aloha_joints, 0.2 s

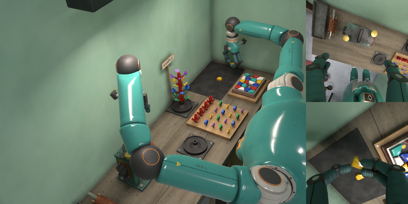R joints -24 90 48 78 -86 91 26, 317 -683 62, 0 0 -100, -73 69 0, 19, tips 0 -20 130, 12 16 131, -12 16 131. L joints 131 49 -62 79 -72 114 -23, 501 78 306, 0 0 -100, 0 -100 0, 126, tips 0 75 145, 12 -74 147, -12 -74 147. Torso joints 398. Base. Camera 78 821 1080, 34 -70 -63, -93 -34 -13
[2.285, 0.849, -1.084, 1.386, -1.249, 1.992, -0.405, 1.00, 0.000, 0.075, 0.145, 0.012, -0.074, 0.147, -0.012, -0.074, 0.147, -0.423, 1.563, 0.834, 1.370, -1.502, 1.586, 0.452, 0.15, 0.000, -0.020, 0.130, 0.012, 0.016, 0.131, -0.012, 0.016, 0.131, 0.398, 0.000, 0.000, 0.000]

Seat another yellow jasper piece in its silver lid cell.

[2.267, 0.850, -1.088, 1.395, -1.252, 1.980, -0.405, 1.00, 0.000, 0.075, 0.145, 0.012, -0.074, 0.147, -0.012, -0.074, 0.147, -0.524, 1.397, 0.998, 1.602, -1.571, 1.659, 0.331, 0.03, 0.000, -0.015, 0.128, 0.012, 0.012, 0.129, -0.012, 0.012, 0.129, 0.403, 0.000, 0.000, 0.000]
